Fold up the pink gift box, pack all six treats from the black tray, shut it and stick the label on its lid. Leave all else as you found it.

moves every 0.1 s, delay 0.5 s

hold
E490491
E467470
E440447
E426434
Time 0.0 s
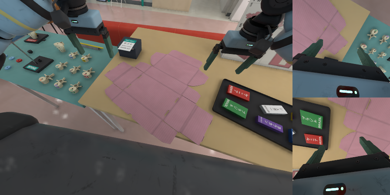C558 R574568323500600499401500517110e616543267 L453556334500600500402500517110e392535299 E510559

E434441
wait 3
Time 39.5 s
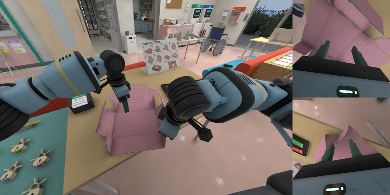C541 R517587299499597524456522413046e593542302 L474589332503600498457503590071e414542281 E491541

R487523493505486496500 L500522500
R490527494505486496500 L500513500
R492530494505485496500 L500510500
R494531494505485496500
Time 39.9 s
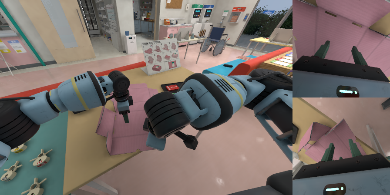C541 R507591295499595532477531408046e580540306 L473609332500600500483500599071e415551281 E491541

R494529495504487497500
R496518498503492498500 L500508500
R499507500
hold
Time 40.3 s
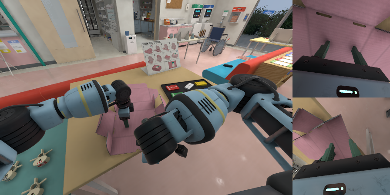C541 R503602292497592538499538408046e573546307 L473614332500600500487500599071e415554281 E491541

hold
hold
hold
R500500502
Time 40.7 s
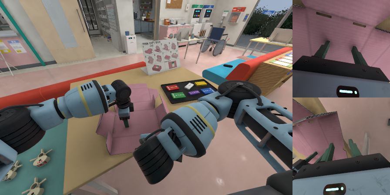C541 R501611291495590542512543410046e570550307 L473614332500600500487500599071e415554281 E491541

hold
R500500502
hold
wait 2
R501512509
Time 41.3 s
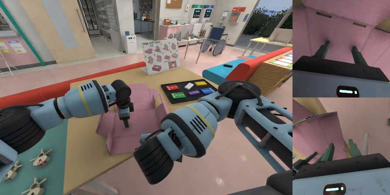C541 R501611291494591542512542410046e570550307 L473614332500600500487500599071e415554281 E491541

R501522517e508506499
R500517520
R499504518
R499493511
R499485507
R499480507
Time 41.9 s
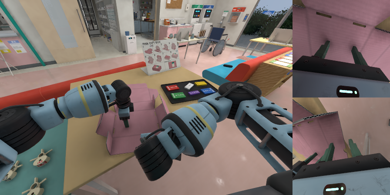C541 R501615294494591542512542410046e572551307 L473614332500600500487500599071e415554281 E491541

R498479510
R497480513
R497481517
R496485522
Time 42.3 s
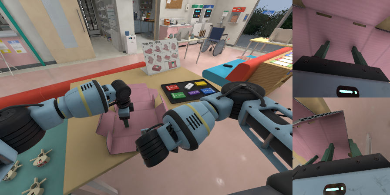C541 R501614299495591541512542410047e573550307 L473614333500600500486500599070e415554281 E491541

R496490525499500500489
R497495521493500499500
R499499516487500499486e505496499
R499501512483501498500
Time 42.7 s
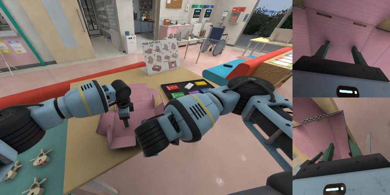C541 R500606303495591541513541410047e575545307 L473614333500600500486500599070e415554282 E491541

R499501510482501498493
R499502508482500498500
R500502506483500498488
R500504500488500498500
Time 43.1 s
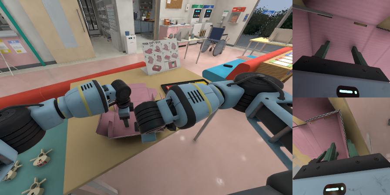C541 R499603310496595531513531406028e577542307 L473614333500600500486500599070e415554281 E491541

R501507496494500499500
R501507496
R500506499500500500491
hold
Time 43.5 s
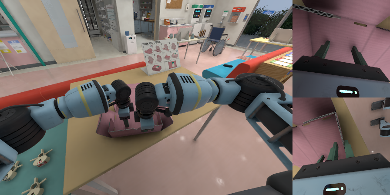C541 R499603313499600505513505401009e576544307 L473614333500600500486500599070e415554281 E491541

hold
hold
R500504498
R500508498
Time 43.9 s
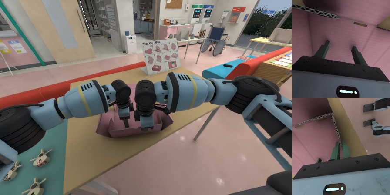C541 R499604312500600501514501401003e576545307 L473614332500600500487500599070e415554281 E491541

R500509498 L500497502500500500530
L499479505
L498461510
L497454511e502472503
L492460516
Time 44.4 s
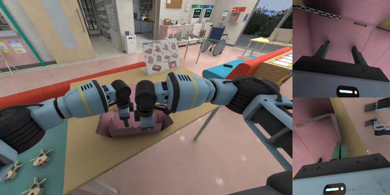C541 R499604312499600502514502401003e576545307 L473614332500600500486500599070e415554281 E491541

L483469523
L474482529
L469494532
L467502532
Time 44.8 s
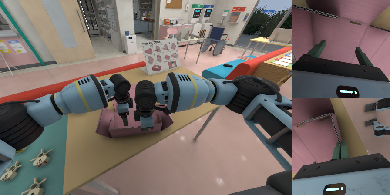C541 R499604312499600502514502401002e576545307 L473603335500600500487500599100e416547282 E491541

L467504533
L473503526
L487502513
hold
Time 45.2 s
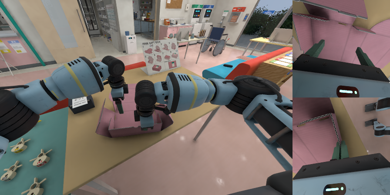C541 R499604312499600502514502401002e576545307 L464592345500600500487500599100e419542283 E491541

hold
hold
hold
hold
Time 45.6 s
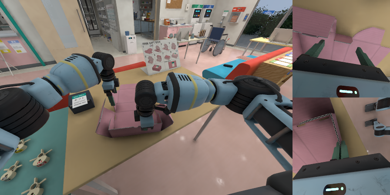C541 R499604312499600502514502401002e576545307 L452593356500600499486501599100e424542285 E491541

L500502502
hold
hold
hold
L499514499
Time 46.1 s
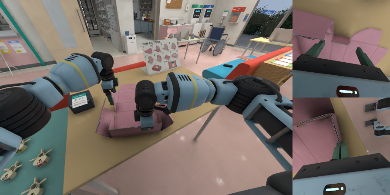C541 R499604312499600502514502401002e576545307 L452593357500600500487500599100e424542285 E491541

L499527498500499500500
L499534498
L500530497500499500500
L501517494e492505499
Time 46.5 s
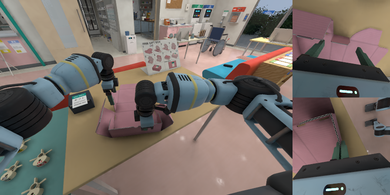C541 R499604312499600502514502401002e576545307 L453593357500600500487500599100e425542285 E491541

L501503492
L501490490
L502484488
L502481484
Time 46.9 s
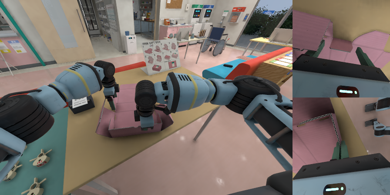C541 R499604312499600502514502401002e576545307 L452605356500600500485500599100e423549284 E491541

L503481479
L504483475498500499500
L505487474498500499485
L505492476497500499500
